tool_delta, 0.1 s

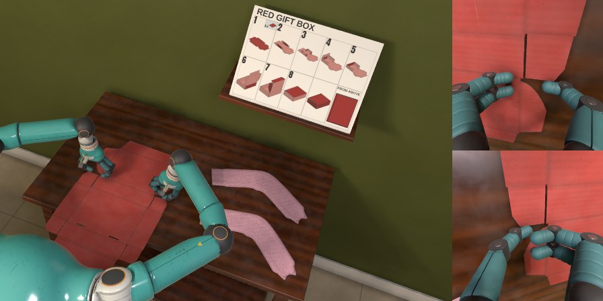R -37 1438 1032, -20 98 7, -92 -21 34, 0, tips 0 -1 146, 12 11 108, -12 12 108. L -289 1451 1122, 15 99 -5, -93 16 33, 41, tips 0 30 129, 12 -28 131, -12 -28 131. Base. Camera 1455, 10 74 66, 99 -13 0

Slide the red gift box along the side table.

R499501496500500500500t500498501i500501500m500501500 L499501494500500500502t500501501i500499500m500499500 B500500500
